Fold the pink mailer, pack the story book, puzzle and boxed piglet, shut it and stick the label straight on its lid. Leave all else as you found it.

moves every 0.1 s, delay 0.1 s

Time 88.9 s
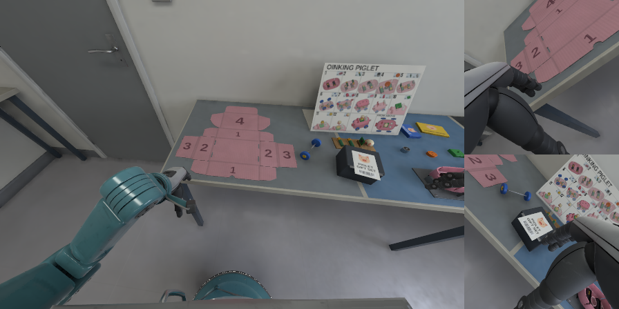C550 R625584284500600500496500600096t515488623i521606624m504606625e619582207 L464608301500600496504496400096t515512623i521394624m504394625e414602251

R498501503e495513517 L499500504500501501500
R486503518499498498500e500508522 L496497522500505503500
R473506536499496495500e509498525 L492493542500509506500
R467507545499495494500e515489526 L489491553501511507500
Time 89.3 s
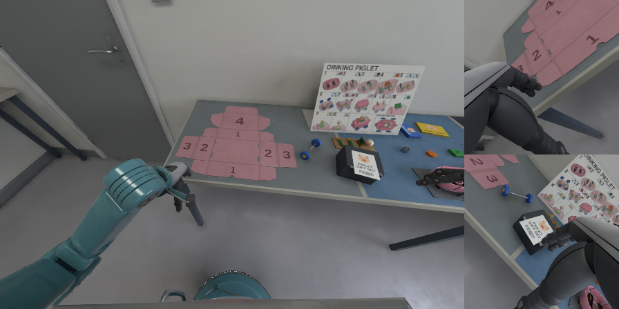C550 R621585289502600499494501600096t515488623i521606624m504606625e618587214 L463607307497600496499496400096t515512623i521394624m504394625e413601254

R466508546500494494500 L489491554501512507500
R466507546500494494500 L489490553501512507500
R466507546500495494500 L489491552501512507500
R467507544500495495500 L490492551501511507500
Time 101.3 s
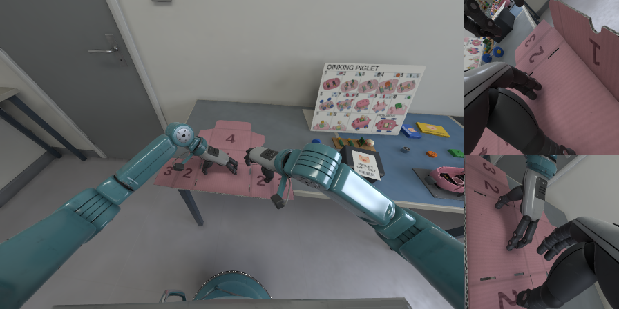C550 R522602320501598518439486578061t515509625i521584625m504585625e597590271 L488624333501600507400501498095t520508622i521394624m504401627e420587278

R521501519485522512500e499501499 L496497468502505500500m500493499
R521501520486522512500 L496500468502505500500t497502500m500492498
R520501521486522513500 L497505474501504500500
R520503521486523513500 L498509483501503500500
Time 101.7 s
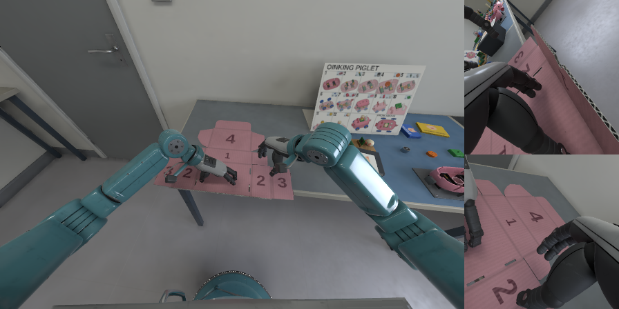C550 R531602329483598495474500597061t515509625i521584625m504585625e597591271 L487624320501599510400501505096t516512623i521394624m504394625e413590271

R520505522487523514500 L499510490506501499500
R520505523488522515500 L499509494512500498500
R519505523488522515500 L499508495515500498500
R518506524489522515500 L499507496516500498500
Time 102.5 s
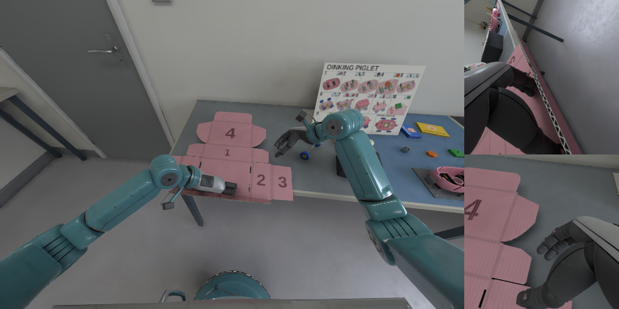C550 R544607349435575489529538588061t515509625i521584625m504585625e591594271 L487628316504593538400502507096t515512623i521394624m504393625e406595259

R504514525490523517500
R500517525490523517500 Lt501500500
R494521525490522516500
R487522524491521515500
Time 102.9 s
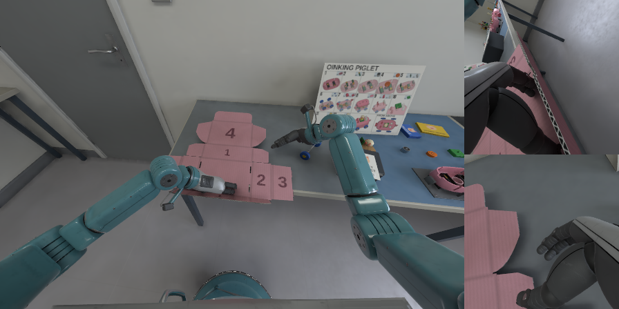C550 R544612359418558501542557571061t515509625i521584625m504585625e586596273 L487628316505593538400502507096t515512623i521394624m504393626e406595259

R478519519493517514500
R471513514495512512500e481501505 Lt501499500
R465508510498506509500e490498505 Lm501501500
R464503507500502507500e496497506 L500501502i500502500
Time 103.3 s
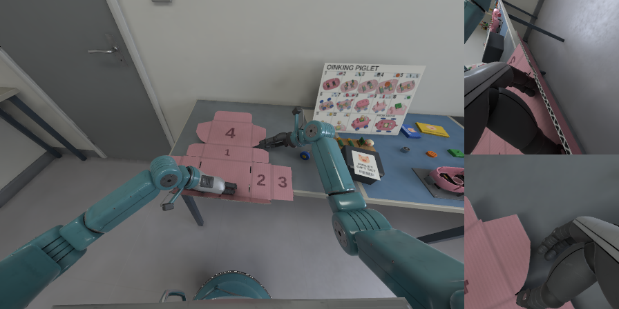C550 R533619367410542515543572554061t515509625i521584625m504585625e576597275 L487628316505593538400502507096t515512623i521394624m504393626e406595259

R476502503e498498504 L499491506t501498500
L498482512499497500500i500503501
L498485520500491500500t500500501i500500501
L497496526500486500500i500499500m499500500
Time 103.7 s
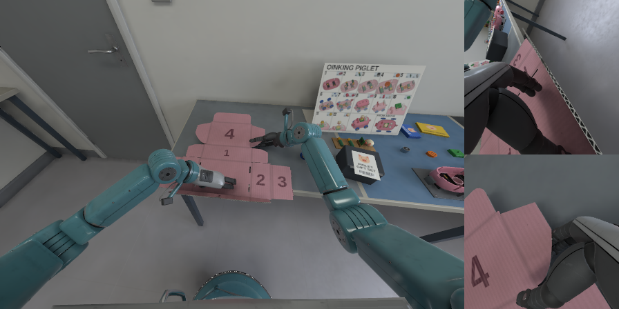C550 R525619368409538516540574554060t515509625i521584625m505583625e575596277 L486623321502593537400502501096t516511623i521396625m505394625e407594262

Rm499502501 L497505525500486500500i500498500
L498509519500489500500t499501500
Rm499503501 L499513510
Rm499503500 L499516504
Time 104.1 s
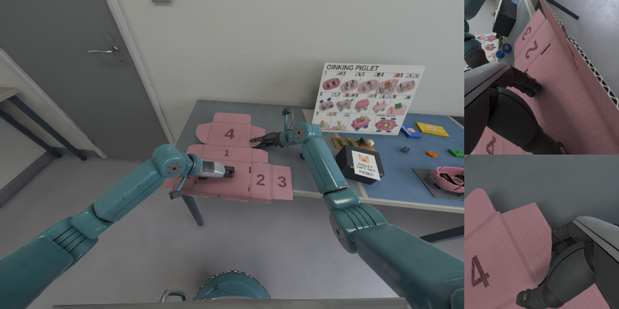C550 R525619368409538516540574555060t515509625i521585625m505583626e575596276 L485626329497593537401502486096t515513623i521394624m504394625e411595263

L499513500
Ri500499500
L499509500t502498501
Rm498503500 Lt503498501
R498500501 Li502501500
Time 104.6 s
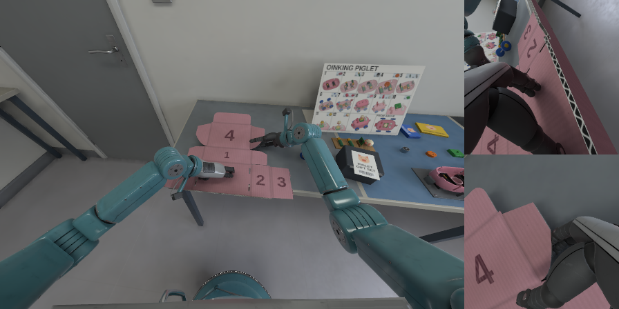C550 R525619368409538515540574555061t515509625i521585625m505584625e575596277 L485627329497592538401503486096t513514622i520394624m504394625e411595263

R489494500501499500500 Lt504498501
R481486498503497500500i500498500e499499502 Lt504497501
R481478493508493500500m500501500e505499500 Li503501501
R488476488512488499500m501499500e510502494 L499509499499500501500t504496502i504502501
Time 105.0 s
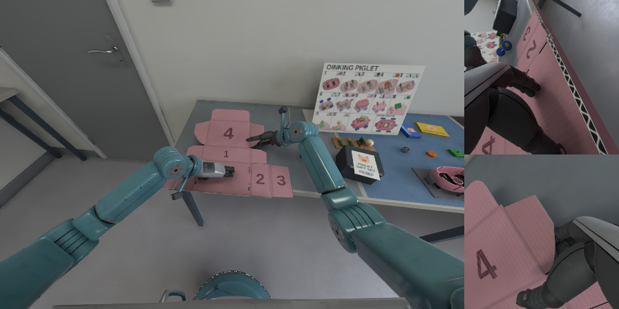C550 R520615367408537514538572558063t515509625i521586625m503586625e574596277 L485627329497592538401503485096t514514622i519394623m504394625e411595263

R492481481514486501500m501498500 Lt503495502i505501501
R495489477515487503500t500501500i501494501 Li505501500
R496493476516488504500 Lt503495502m501499500
R496496475517489503500i500493500 Lt503494502i505501500
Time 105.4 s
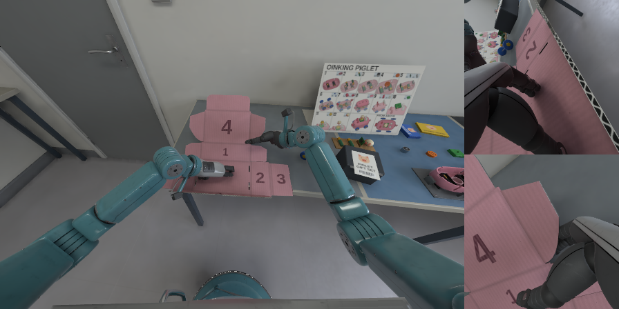C550 R518608358406533504523556579062t515509625i522587626m504585625e580600269 L485627330498592538401504485096t515514622i520395624m504394625e411595262

R496500476518491501500i500493500 Li505500500
R496504476519493500500 Li505500500
R496505476519495499500i500495500 Lt504493503
R496504475519497497500
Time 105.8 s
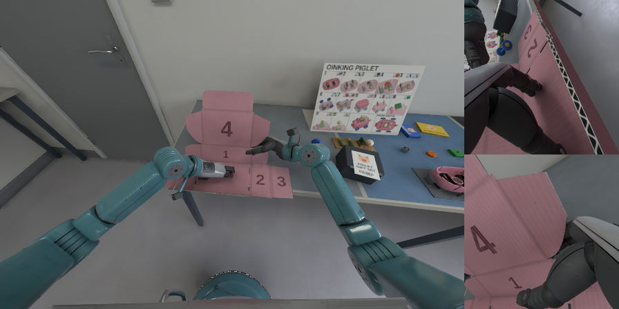C550 R517609349405531503515536592060t515509625i522584626m504585625e583604260 L485627329497592538401503485096t514514622i522395625m505394625e411595263

R496504475519498496500m501499500 Lt504492503i503499500
R496504474519497496500
R497506474519496497500i499496500m500498500 Lt504492503
R498509475519494497500 Li502500500
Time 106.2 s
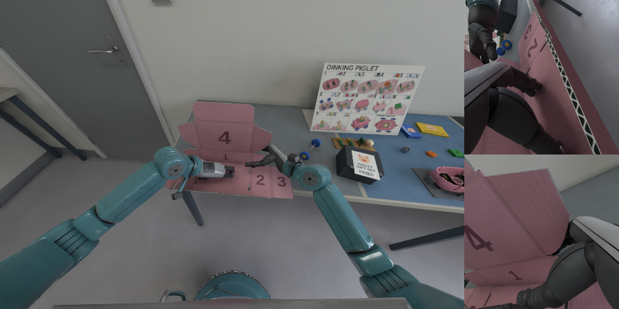C550 R516610339406534509513509599060t515509625i522583626m505585626e587607247 L485627330497592538401503485096t515513623i523394624m505394625e411595263

R498511477518492498500m500497499
R499512480517493498500i499499499m500497499 Li501501500
R500509489510496499500 Lt505492502
R500504498502499500500i500501500
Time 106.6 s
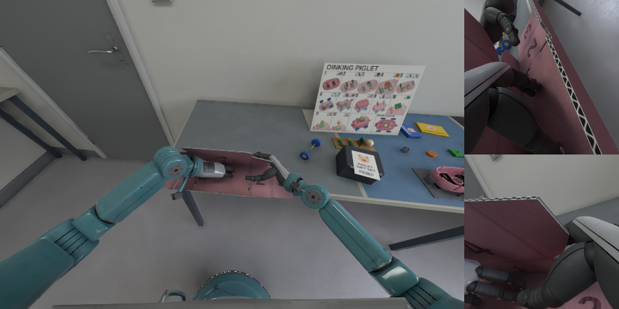C550 R515614329406534510504483598059t515509625i521581625m504586625e597604240 L485627329497592538401503485096t515513623i522394624m505394625e411595263

R501497508493502500500i500501500m500496500 Li501500500
R503494517485505500500i500502501m500495500 Lt505491503
R506495524482506500500i500502500
R508498526481506500500m499497500 Li501500500
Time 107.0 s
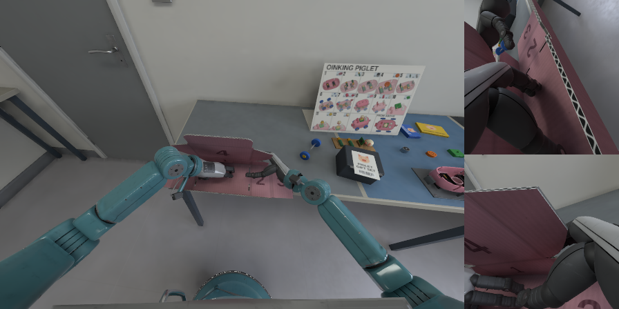C550 R516613334407535509508495600059t515509625i521583625m505584625e594605241 L485627329497592538401502485096t514513623i522394624m505394625e411595263

R510504527481504499500 Lt506491503
R513509526481502498500
R520512519483501498500m500499500 Lt506491503
R527514510485501499500
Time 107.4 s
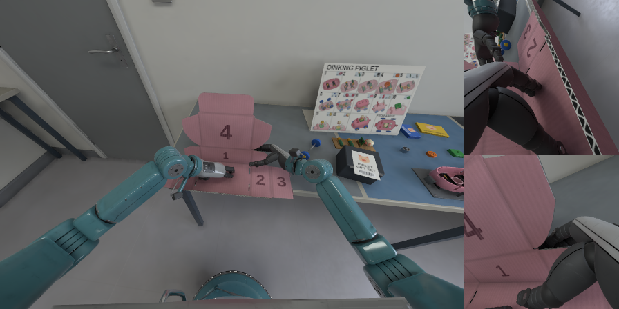C550 R521615344408539503512522597059t515510625i521584625m504582625e590605252 L485627329497592538401502485096t515513623i522394624m505394625e411595263

R532515505487501499500m500501500
R531514503488501499500m500502500 Lt506491503
R519510502 Li501501500
hold
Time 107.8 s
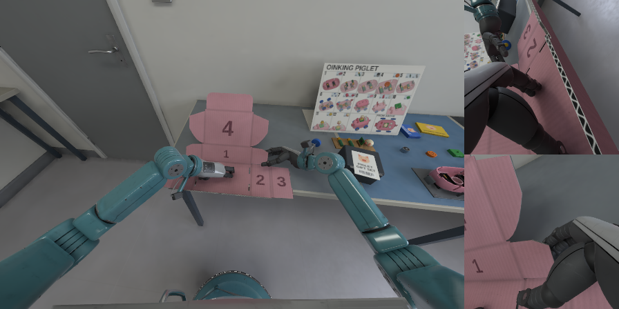C550 R533621346408540497514540591059t515510625i521584625m504583625e595601256 L485627329497592538401502485096t515513623i521394624m505394625e411595263

R501501501499500499500m500501500 Lt506490503
hold
R500500501500500500500
hold
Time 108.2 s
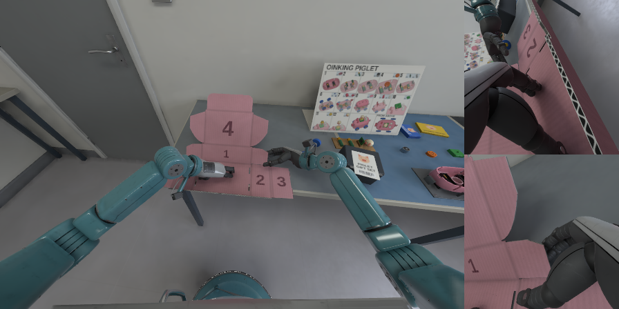C550 R534621346409541496514541590060t515510625i521584625m504584625e596600256 L485627329496592538401502485096t515513623i521395624m505394625e411595263

Re511492503
R499501501e522484506
Re526480508
Re523479509
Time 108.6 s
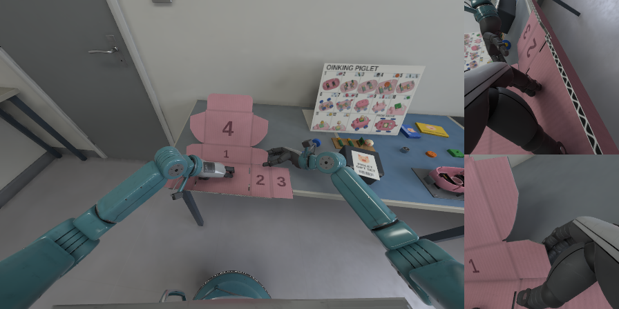C550 R533621346409541496514540590060t515510625i521584625m504584625e603595259 L485627330496592538401502486096t515513623i521395624m505394625e411595263

Re521478510 Lt507490503
Re519478510 Li501500500
Re516479511
Re514479511 Lt507489503
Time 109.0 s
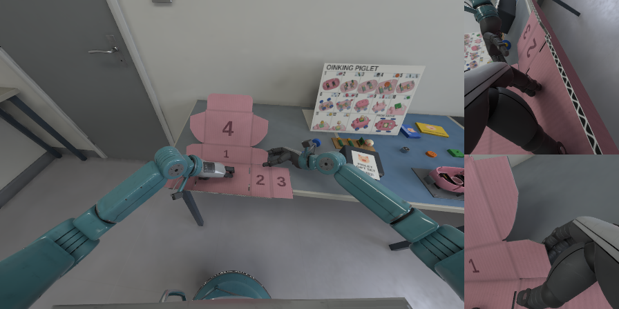C550 R534621346409540497514540590060t515510625i521584625m504584625e609588262 L485627330496592538401502486096t515513623i521395624m505394625e411595263

Re512479511
R500500500500499500500e510480510
R498499493500498500500
R496497485501496500500
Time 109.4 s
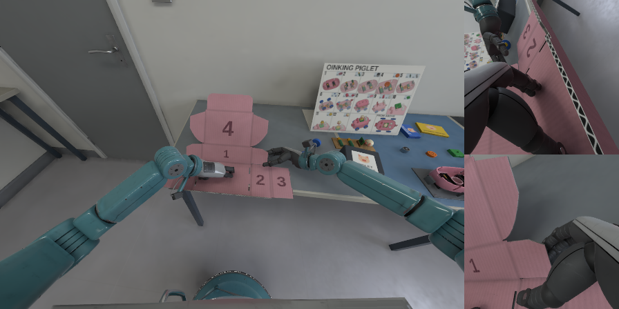C550 R533621345409540495513540591060t515510625i521584625m504584625e615578266 L485627329496592538401502486096t515513623i521394624m505394625e411595263

R496493480502493500500 Li500500499
R495489478504490500500
R489488479506490499500
R481488483508491499500i501498500 Li501500500
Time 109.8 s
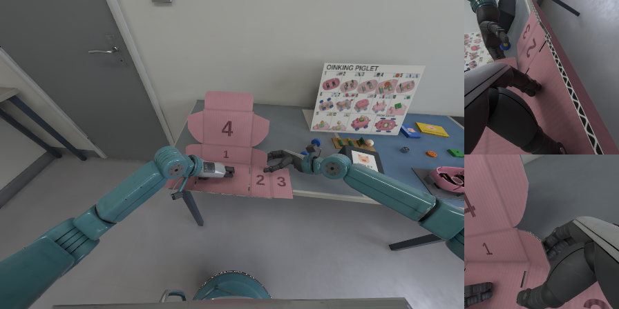C550 R532617337410541488504536593061t515510625i521586625m504584625e618577264 L485627329496592538401502486096t515513623i521394624m505394625e411595263

R475490491509493499500
R472493498508494499500i501498501
R471497506508493500500i501498501 Li501500499
R473502512508491500500 Li501500499
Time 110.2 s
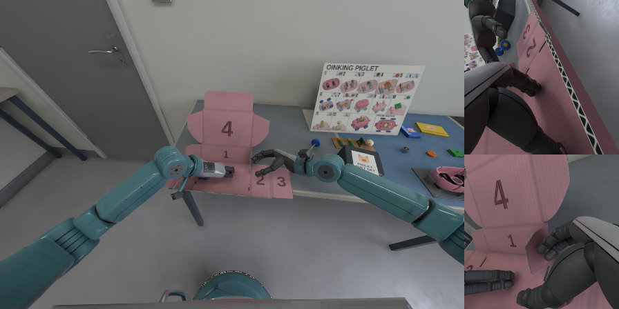C550 R521613333412544484495524597060t515510625i521585626m504584625e616578264 L485627330496592538401502486096t515513623i521394624m505394625e411595263

R477508517507488500500i500499500 Lt507489503
R482511519507486501500 Li501499499
R490508513505490501500 Li501499499
R498503504502497500500i500501499 Li501498499
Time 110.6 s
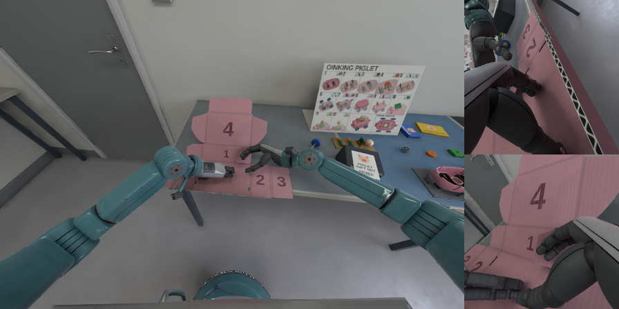C550 R512617339415545473477513596059t515510625i521583626m504584625e605583273 L485627329496592538401502486096t515512623i521394624m505394625e411595263

R510494492497506499500
R520487480493513499500i500501500 Li501498498
R531487478493513499500e535482473 Li502497498
R537493482493511500500
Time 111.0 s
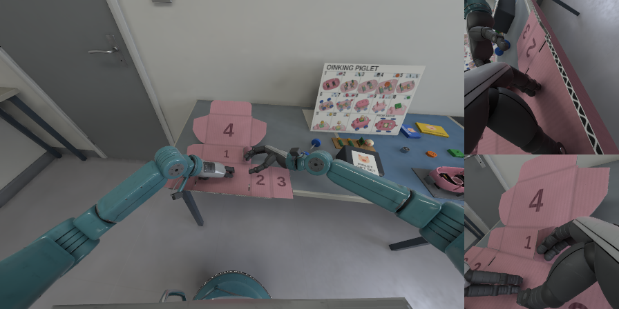C550 R518613334413545481488519598060t515510625i522584625m504584625e612579270 L485627329496592538401502486096t515512623i521394624m505394625e411595263

R538502485498510501500 Li502497498
R534507486505511501500 Li501497498
R529511484510511500500 Lt507489503
R526513483513511500500 Li501496498
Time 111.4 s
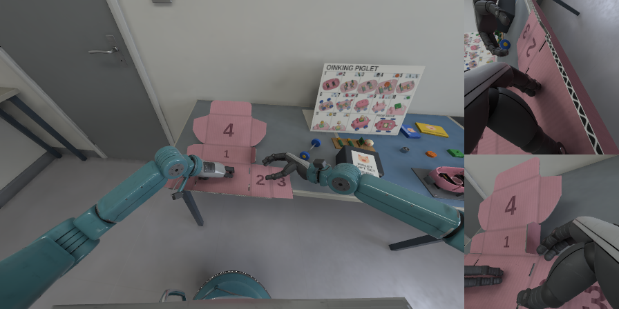C550 R534614329411545496504517598060t515510625i521584626m504584625e623574257 L485627330496592538401501485096t515512623i521393624m505394625e411595263

R521514479513511500500 Li501496498
R515515475512510499500 Li501496498
R506515467511508498500 Li501496498
R497513462509506498500 Li501496498
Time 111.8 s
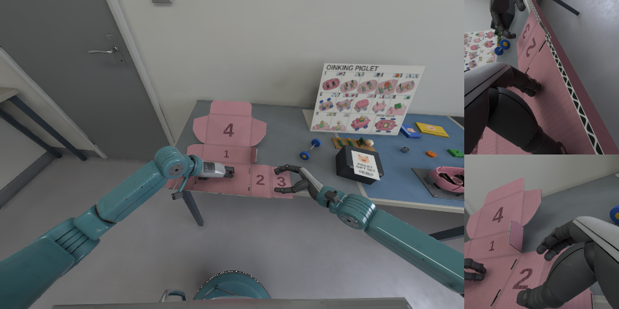C550 R542619320412544517519499598060t515510625i521584626m504584625e623583235 L484627330496592538401501485096t515512623i521393624m505394625e411595263

R488510472506504499500 Li501496498
R480507489503502499500 Li501496498
R479504505 Li501496498
R482500515500501500500
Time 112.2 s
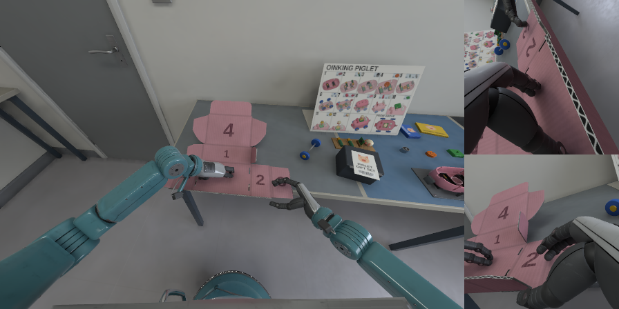C550 R535623311414544525523490597060t515510625i521584626m504584625e611594217 L484627330495592538401501485096t515512623i521392623m505394625e411595263

R490498524500504500500e486515516 Lt507490503i501496498
R497497528499507500500e483516514
R496495529498509501500e471521509
R489494527497511501500e457525505 L500509499t507491503
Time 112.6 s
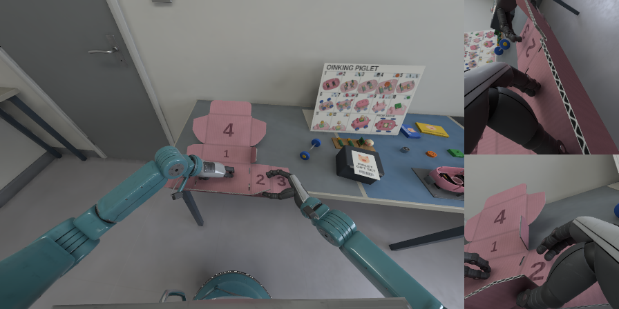C550 R532621322416544532532492594062t514508625i521584626m504584625e602601222 L484627330495592538401501485096t515511623i521392623m505394625e411595263

R480493519498512500500e447526500 Li502496498
R474492510498511498500t501502499e442522495 Li502496498
R470493501498509498500e448515493 Lt507492503i502496498
R469496494499508498500t502502500e454509489
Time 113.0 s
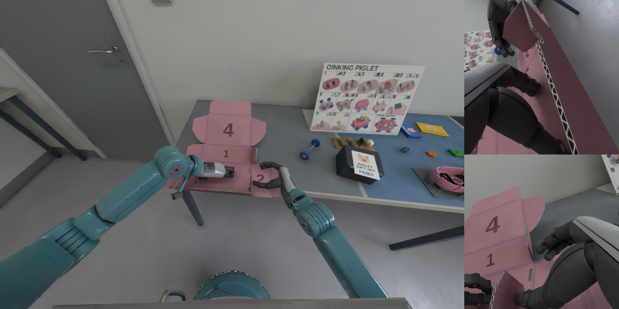C550 R522618327422546543546494589059t514510624i521584626m504584625e580610220 L484627330495592538401501485096t515511623i521392623m505394625e411595263

R471501488500506499500t502500500 Li502496498
R474505484500505500500 Lt507493503
R484505488
R494503496t501498500 Lt507493502
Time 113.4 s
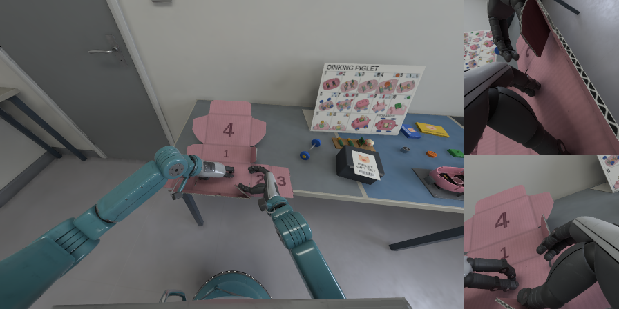C550 R512618322426547549552494585058t516511624i521584626m504584625e567611214 L484627330495592538401501485096t515511623i521392623m505394625e411595263

Lt507494502i502496498
Rt500498500
Rt500498500 Lt508494502
hold
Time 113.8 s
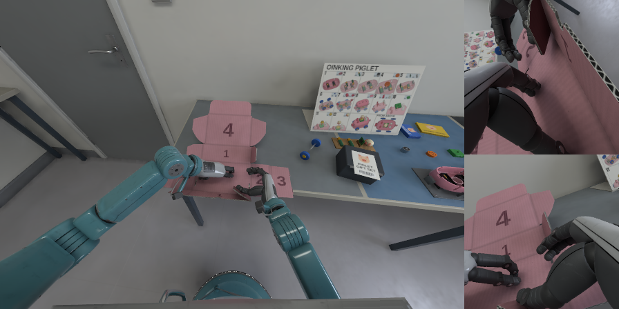C550 R512619321426547549552493585059t516511624i521584626m504584625e565611212 L484627330495592538401501485096t515512623i521392623m505394625e411595263

Rt499497501 Lt507494502
R500501501
hold
hold
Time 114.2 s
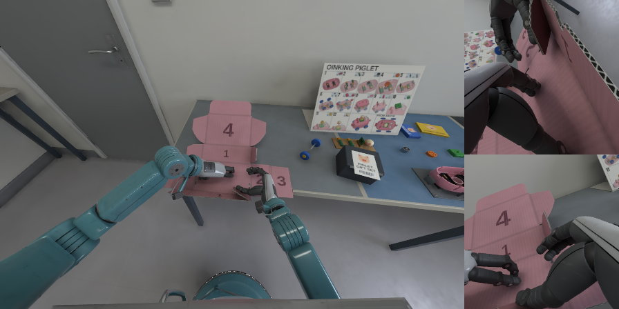C550 R512619321426547549552493585061t516508625i521584626m504584625e565611212 L485627330495592538401501485096t516512623i521392623m505394625e411595263

hold
R516493506500498500500t499495499i500504500m500504500e530500513 L500511498499499499500
R533485511501495499500t499488499i500510500m500510500 L501512497499497499500
R539485513505494497500t499486499i500510500m500510500
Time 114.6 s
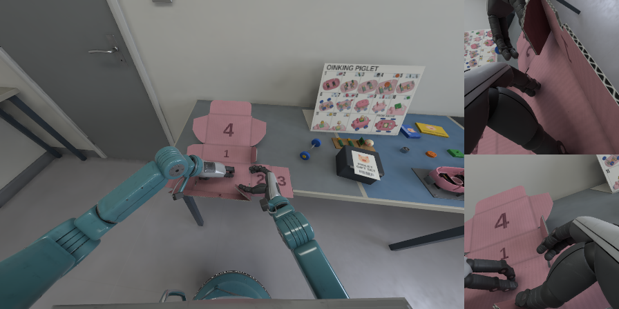C550 R518616324425547547549493587069t515504625i522588626m504588625e576611217 L485627330495592538401501483096t514512623i521392623m505394625e412596263

R535490510511495496500t500493500 Lt509495502
R534495504514497495500t500499500 L501512498
R535500497514498495500
R536504487514499495500t500502500 Lt510494502
